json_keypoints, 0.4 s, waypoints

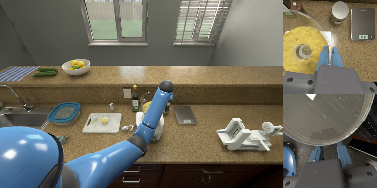R 190 -630 1136, 11 -42 -90, -29 -88 38, 33. L 720 157 1221, 46 11 -88, 26 -97 1, 10. Base. Head 25 38. Camera 110 36 1768, 71 33 -62, 42 -91 0
{"right": {"points": [176.7, -579.0, 1243.9, 198.0, -606.3, 1125.9, 182.8, -653.2, 1146.1]}, "left": {"points": [665.6, 144.1, 1327.3, 724.1, 142.8, 1221.5, 716.4, 171.6, 1221.1]}, "base": [0.0, 0.0, 0.000], "head": [0.437, 0.663]}

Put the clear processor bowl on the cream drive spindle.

{"right": {"points": [175.3, -578.4, 1244.6, 192.7, -619.9, 1132.8, 186.5, -638.8, 1140.9]}, "left": {"points": [663.7, 159.5, 1309.6, 719.5, 158.9, 1202.9, 714.4, 178.4, 1201.9]}, "base": [0.1, 0.1, 0.000], "head": [0.435, 0.663]}
